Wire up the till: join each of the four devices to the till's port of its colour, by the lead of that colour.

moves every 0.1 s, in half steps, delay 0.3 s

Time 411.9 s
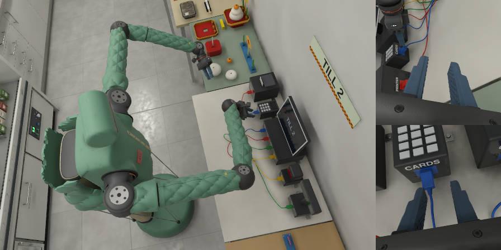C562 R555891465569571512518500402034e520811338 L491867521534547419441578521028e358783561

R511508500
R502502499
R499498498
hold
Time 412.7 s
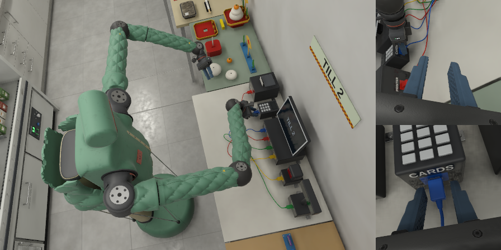C562 R560896467570571513518500402034e519814340 L490867521534547419441578521028e358783561

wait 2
R500496496
R505496496
R509496496
R514496496
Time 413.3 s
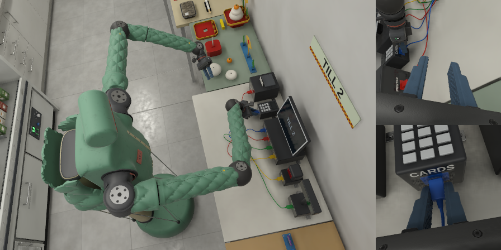C562 R560896467570571513519499402018e519814340 L490867521534547419441578521028e358783561

R517496499502502499500
R522496499
R523498498
R528498499
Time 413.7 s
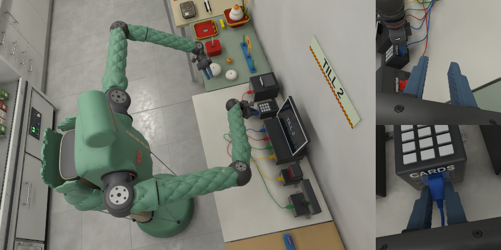C562 R560896468569571513519500402018e518814341 L490867521534547419441578521028e358783561

R533498501
R500498496
R500498496501500497500
hold
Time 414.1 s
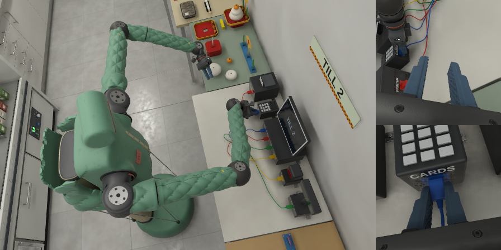C562 R560896468569572513518500402018e518814341 L490867521534547419441578521028e358783561

hold
hold
hold
R497494497
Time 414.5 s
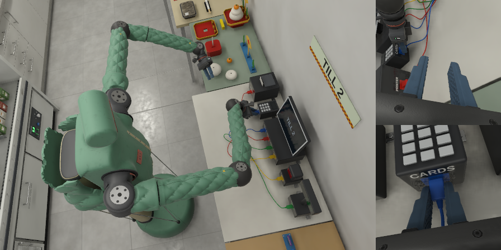C562 R560896468569571513519500402018e519814340 L491867521534547419441578521028e358783561

hold
hold
hold
R497494497500500500516
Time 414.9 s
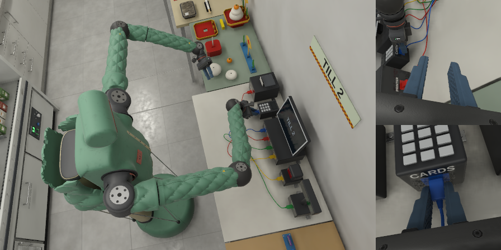C562 R560896468569571513519500402018e518814340 L491867521534547419441578521028e358783561

hold
hold
hold
R494490496
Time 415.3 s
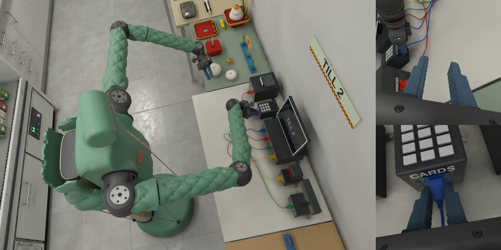C562 R560896468569571513519500402030e518814340 L491867521534547419441578521028e358783561

R481472491
R465452480499502498526
R449438463
R441438445500500500500
